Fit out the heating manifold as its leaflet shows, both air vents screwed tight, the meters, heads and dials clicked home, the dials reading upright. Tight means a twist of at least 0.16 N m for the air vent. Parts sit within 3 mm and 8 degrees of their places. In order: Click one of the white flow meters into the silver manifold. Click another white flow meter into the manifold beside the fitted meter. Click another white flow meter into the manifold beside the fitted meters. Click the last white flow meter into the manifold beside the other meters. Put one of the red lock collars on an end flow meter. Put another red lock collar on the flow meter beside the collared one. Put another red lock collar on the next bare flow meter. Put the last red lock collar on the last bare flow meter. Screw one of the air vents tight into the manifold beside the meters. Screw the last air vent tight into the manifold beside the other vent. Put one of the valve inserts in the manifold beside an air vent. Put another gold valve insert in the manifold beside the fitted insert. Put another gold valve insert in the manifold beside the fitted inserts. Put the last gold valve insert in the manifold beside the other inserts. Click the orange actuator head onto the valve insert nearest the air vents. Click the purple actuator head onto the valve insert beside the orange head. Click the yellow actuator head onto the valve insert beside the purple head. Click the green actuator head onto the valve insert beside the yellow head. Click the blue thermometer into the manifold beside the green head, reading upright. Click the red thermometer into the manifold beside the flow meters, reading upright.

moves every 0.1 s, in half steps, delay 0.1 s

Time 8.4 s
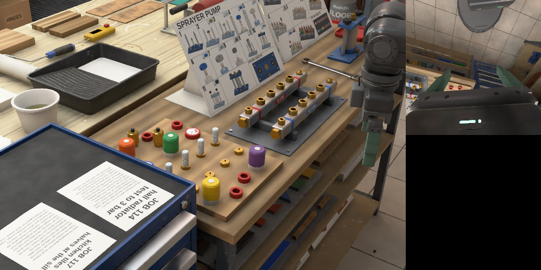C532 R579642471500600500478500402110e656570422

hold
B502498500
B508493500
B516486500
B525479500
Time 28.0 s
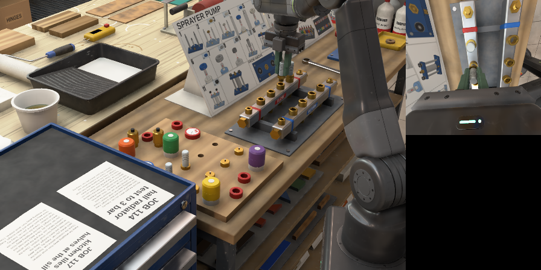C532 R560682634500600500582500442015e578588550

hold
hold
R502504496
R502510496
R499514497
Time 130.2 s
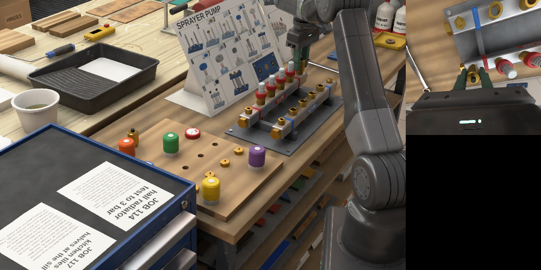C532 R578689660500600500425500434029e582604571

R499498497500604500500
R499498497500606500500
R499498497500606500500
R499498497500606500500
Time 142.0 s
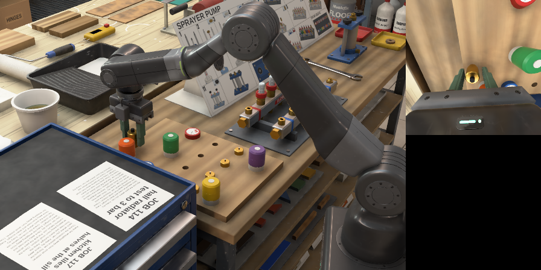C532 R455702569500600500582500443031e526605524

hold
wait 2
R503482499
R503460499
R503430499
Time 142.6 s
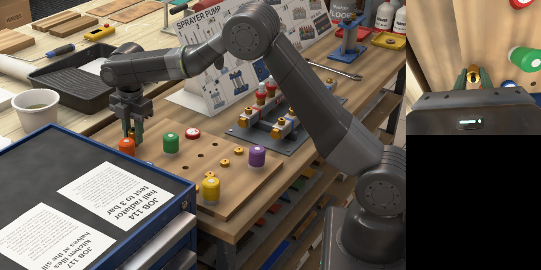C532 R455700569500600500582501443029e527605523

R504412500
R523406512
R548416525
R573438537
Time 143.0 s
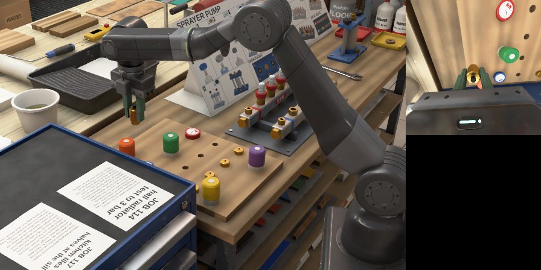C532 R458682571500600501582501443029e532599522

R589464546
R597482549
R598488550
R600488551
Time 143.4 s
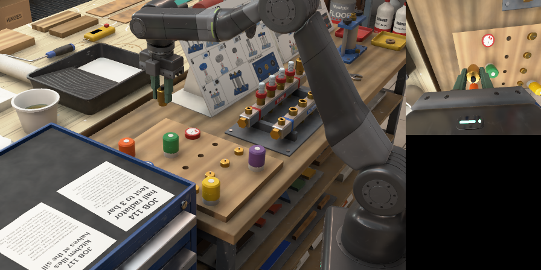C532 R474676580499600500582501443029e545591524

R600488551
R598490550
R598492550
R598490550
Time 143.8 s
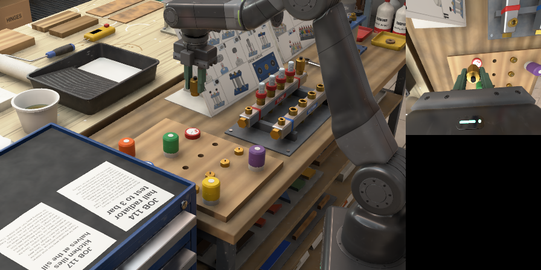C532 R498674592499600500582501443029e557585527

R598488550501500498500
R600490551
R598490550
R598490550
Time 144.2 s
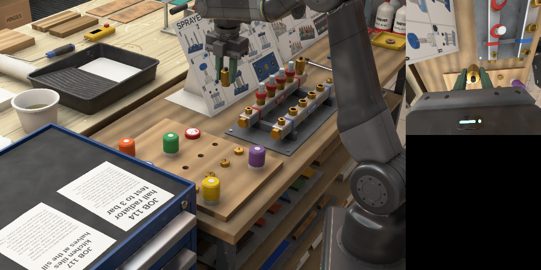C532 R520672603500600500582500443029e566582529

R598490550
R598488550
R598488550
R598490550
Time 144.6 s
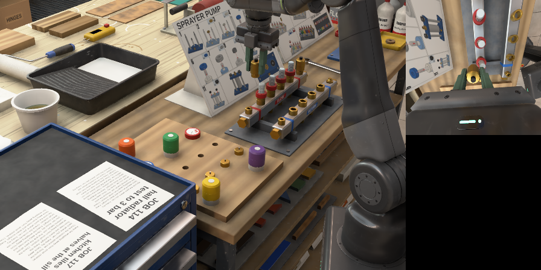C532 R541670614500600500582500443029e574581533

R598490550
R598490550
R599490548
R598490550
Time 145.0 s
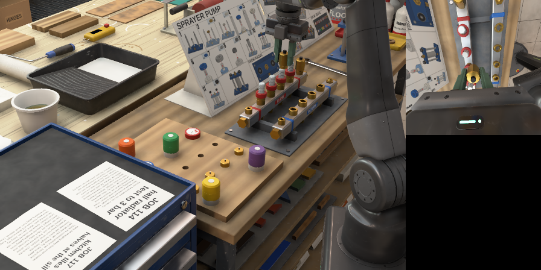C532 R562668625500600500582500443029e581581538

R598490550
R598492550
R597494549
R595510548
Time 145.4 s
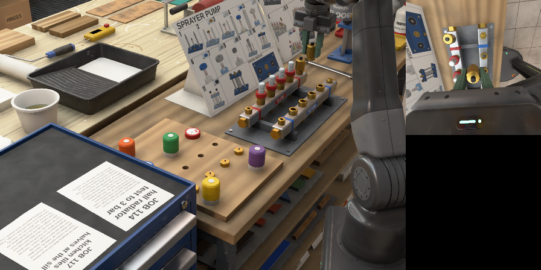C532 R584667636500600500582500443029e587584546

R585530544
R559556531
R531570515
R510562502
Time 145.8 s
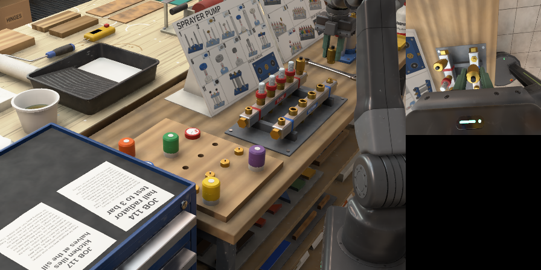C532 R599676645500600500582500443029e593589555

R501542498
R499524497
R499512497
R499504497
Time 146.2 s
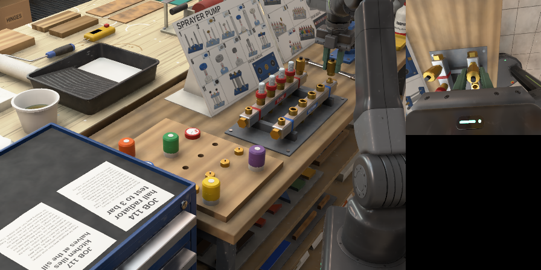C532 R600684645500600500582500443029e593591558

hold
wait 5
R498498499
hold
R499498497
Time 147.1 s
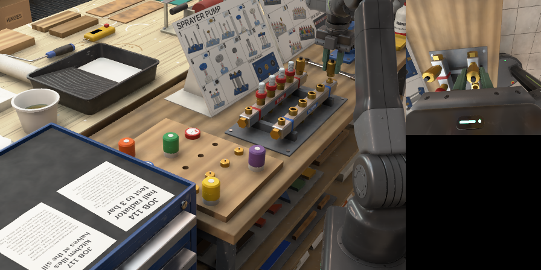C532 R600685645500600500582500443029e593591559

hold
hold
R499504497
R500512496
R500514496
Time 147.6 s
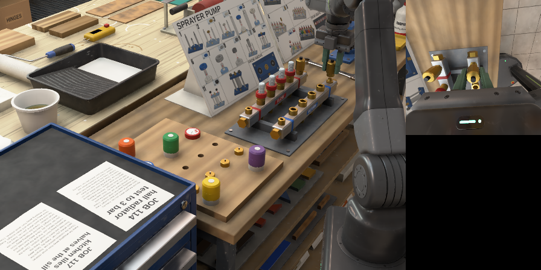C532 R600685645500600500582500443029e593592559

R499510497
hold
hold
R501500498500522500500
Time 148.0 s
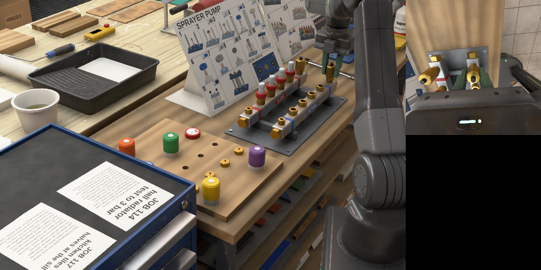C532 R600688645500600500582500443029e593592559

R501500498500548500500
R501500498500578500500
R499500497500598500500
R499500497500608500500
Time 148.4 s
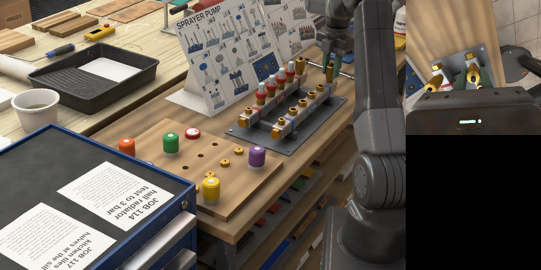C532 R599688645500600500566500425029e593592559

R501500498500610500500
R501500498500610500500
R501500498500610500500
R501500498500610500500
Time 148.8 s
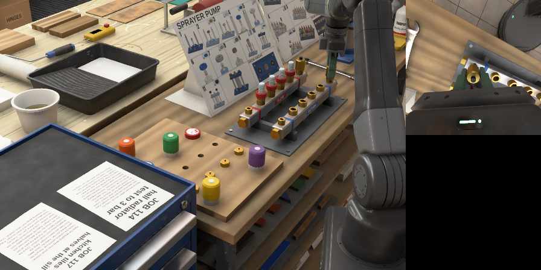C532 R599688645500600500482500402029e593592560

R501500498500612500500
R502500496502612501500
R502500496502610501500
R500500496502610501500
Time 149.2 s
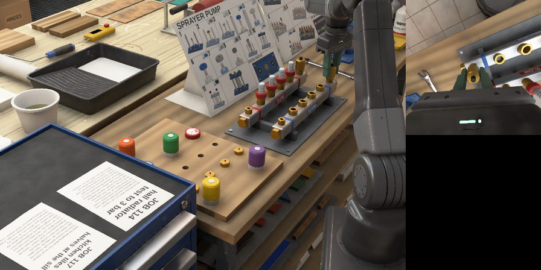C532 R600688645500600500415500447029e593592560

R500500496502610501500
R500500496502610501500
R500500496502610501500
R500500496500610500500
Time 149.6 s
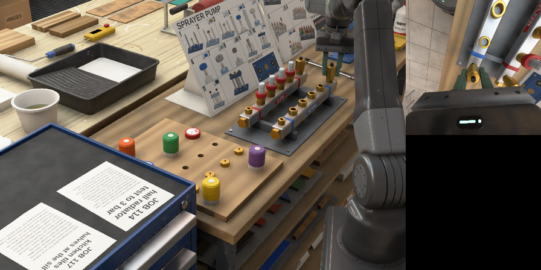C532 R600688645500600500401500515029e593592560

R500500496500612500500
R500500496502612501500
R500500496500610500500
R498500495500610500500
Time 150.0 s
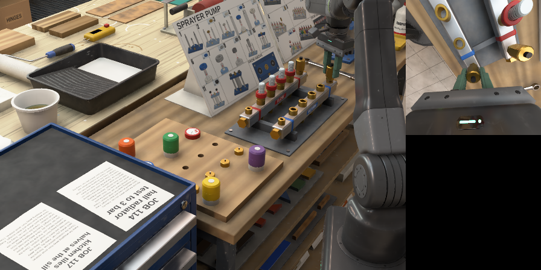C532 R600688645500600500453500588029e593592560

R498500495502610501500
R497500497500610500500
R497500497500610500500
R497500497500610500500
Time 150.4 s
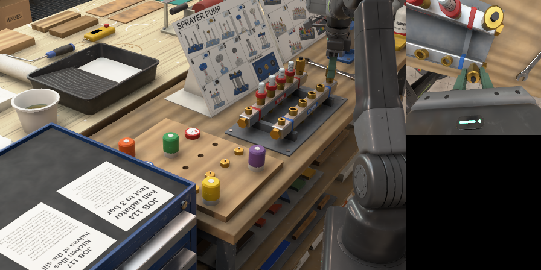C532 R600688645500600500523500597029e593592560

R497500497500606500500
R499500497500588500500
R499500497500564500500
R499500497500534500500
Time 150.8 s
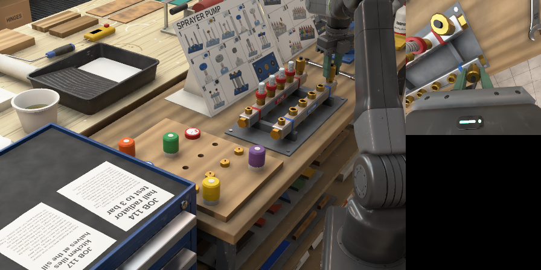C532 R600688645500600500588500547029e593592560

R499500497500512500500
hold
hold
R499500497500500500510
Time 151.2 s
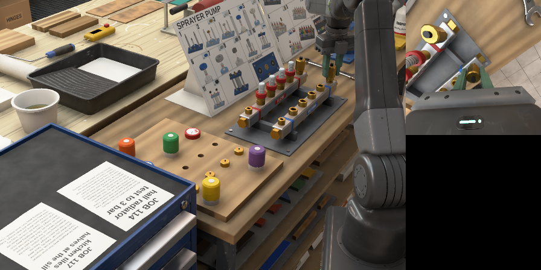C532 R600688645500600500595500532029e593592560

hold
hold
hold
R500498500500496500500
R500496500500474500500
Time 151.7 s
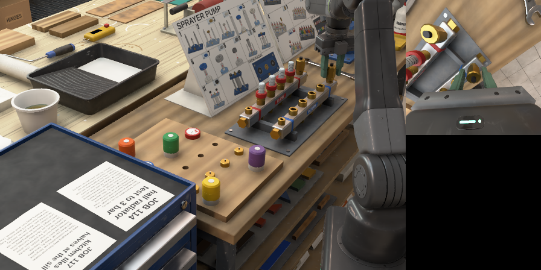C532 R600688645500600500595500532039e593592560

R500496500501448498500
R501496498501418498500
R499498497500394500500
R501498498500384500500
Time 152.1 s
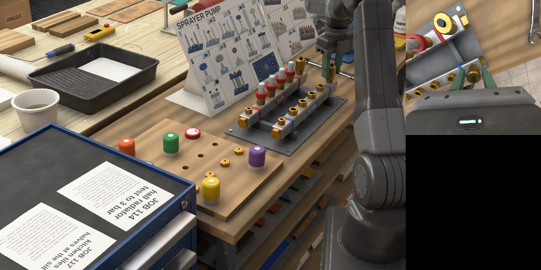C532 R600688645500600500577500564039e593592560

R501500498500382500500
R501500498500382500500
R499498497500382500500
R499498497500380500500
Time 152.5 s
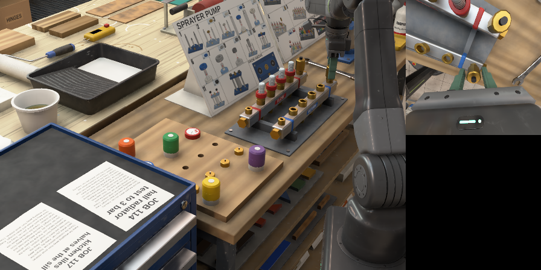C532 R600688645500600500500500600039e593592560

R499498497500380500500
R500498500500382500500
R500498500500382500500
R501500498498380499500
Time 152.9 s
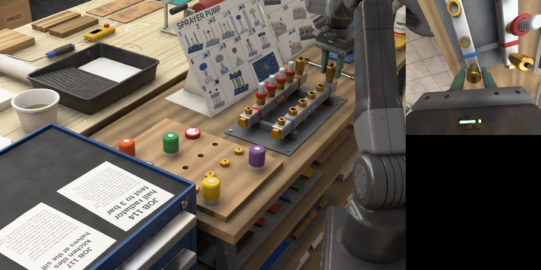C532 R600688645500600501423500563039e593592559

R499500497500380500500
R499498497500382500500
R501498498501382498500
R501498498501382498500
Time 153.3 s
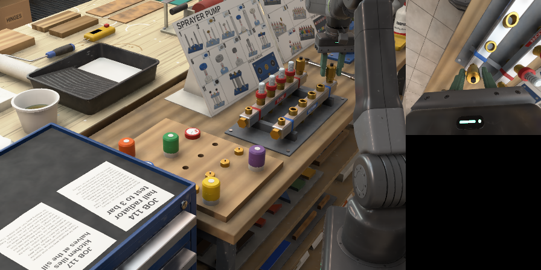C532 R600688645500600500402500480039e593592560

R499498497500380500500
R499498497500380500500
R501500498500382500500
R501500498500382500500
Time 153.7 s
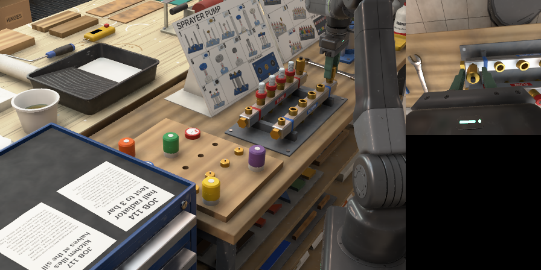C532 R600688645500600500454500411039e593592560

R499498497500382500500
R499498497500380500500
R499498497500380500500
R500500500500382500500
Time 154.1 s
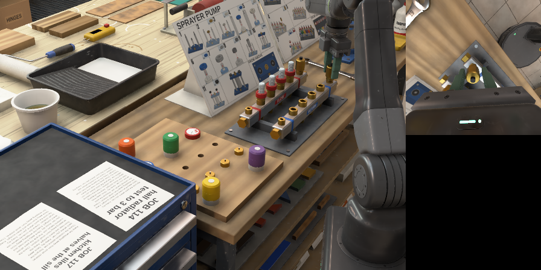C532 R600688645500600500539500408039e593592560

R500500500500386500500
R501498498502406501500
R499498497502432501484
R499498497500464500500
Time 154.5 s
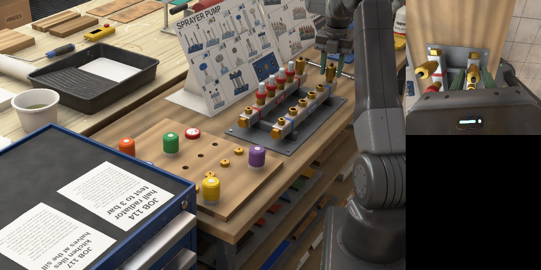C532 R600688645500600500594500465039e593592560

R499498497500488500500
R501498498
hold
hold
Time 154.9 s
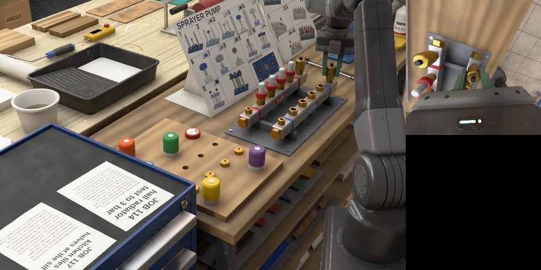C532 R600688645500600500598500481029e593592560

R501498498500500500492
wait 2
R501498498500522500500
R499498497500550500500
R499498497500578500500
R501498498500598500500
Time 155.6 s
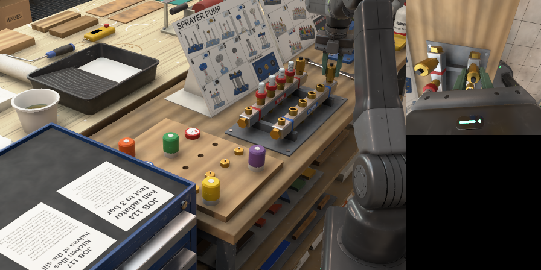C532 R600688645500600500593500464029e593592560

R501498498500608500500
R501498498500610500500
R501498498500610500500
R501498498500610500500
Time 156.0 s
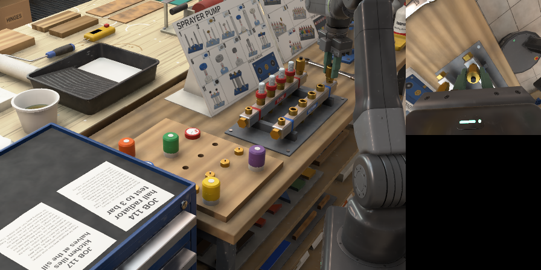C532 R600688645500600500532500405029e593592560

R501498498500610500500
R501498498500612500500
R501498498500612500500
R499498497500610500500
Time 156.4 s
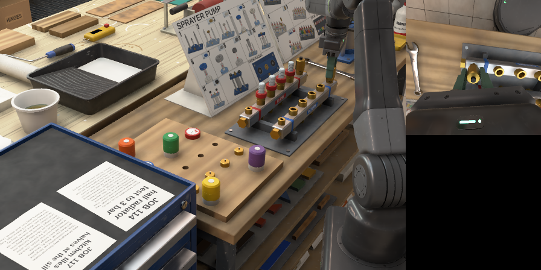C532 R600688645500600500452500412029e593592560

R499498497500610500500
R499498497500610500500
R499498497500610500500
R499500497500610500500
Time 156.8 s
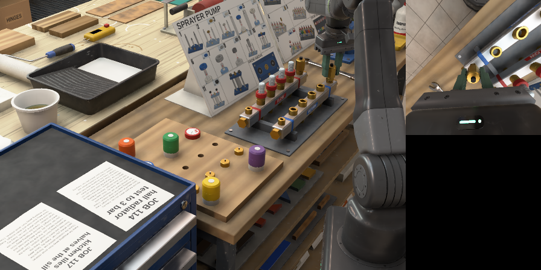C532 R600688645500600500403500475029e593592560

R499500497500612500500
R499498497500612500500
R499498497500610500500
R499500497500610500500
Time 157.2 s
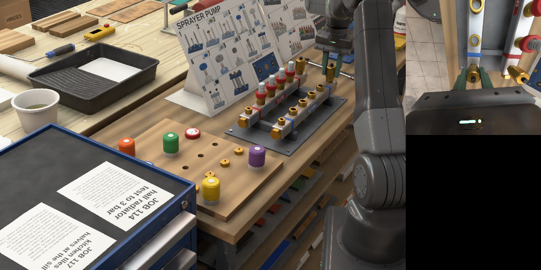C532 R600688645500600500416500554029e593592560

R499500497500610500500
R499500497500610500500
R499500497500610500500
R499500497500612500500
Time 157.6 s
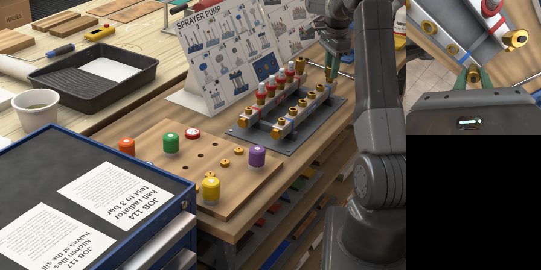C532 R600688645500600500482500598029e593592560

R499500497500612500500
R499500497500610500500
R499500497502610501500
R499500497502606501500
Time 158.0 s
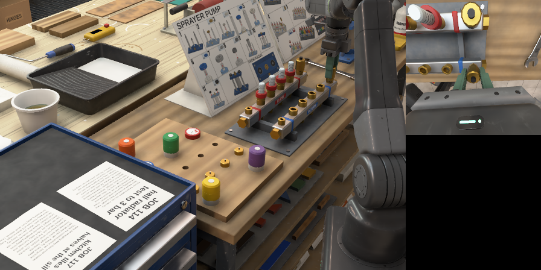C532 R600688645500600500560500580029e593592560

R499500497500588500500
R499500497500564500500
R499498497500534500500
R499498497500512500500
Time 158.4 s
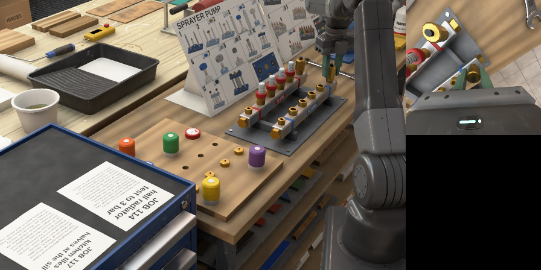C532 R600688645500600500594500534029e593592560

hold
hold
R499498497500500500510
hold
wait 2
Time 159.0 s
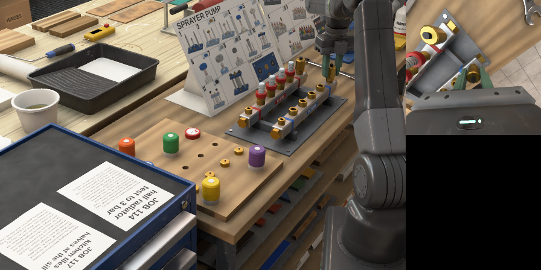C532 R600688645500600500595500531035e593592560

R500500500500496500500
R500498500500474500500
R501498498500448500500
R501498498502418501500
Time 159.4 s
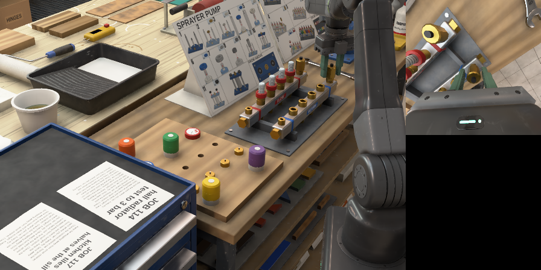C532 R600688645500600500592500539039e593593560

R501498498502394501500
R501498498500384500500
R499498497500382500500
R499500497500382500500
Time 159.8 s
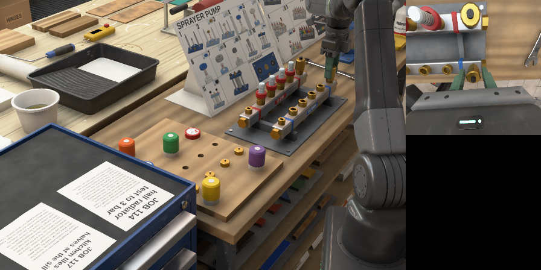C532 R600688645500600500544500590039e593592560

R499498497500382500500
R501498498501380498500
R501498498500380500500
R499500497500382500500
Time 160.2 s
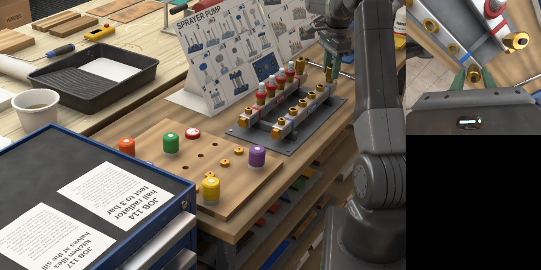C532 R600688645500600500458500591039e593592560

R501500498500382500500
R499498497500380500500
R501498498500380500500
R500498500500382500500
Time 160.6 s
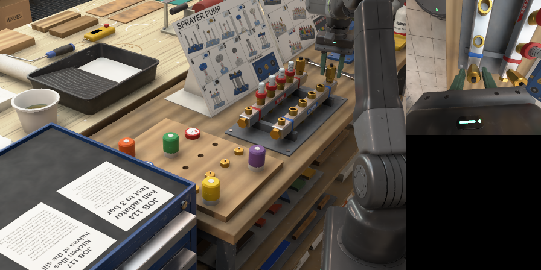C532 R600688645500600500403500525039e593592560

R500498500500382500500
R499498497501382498500
R499500497501380498500
R499500497500380500500
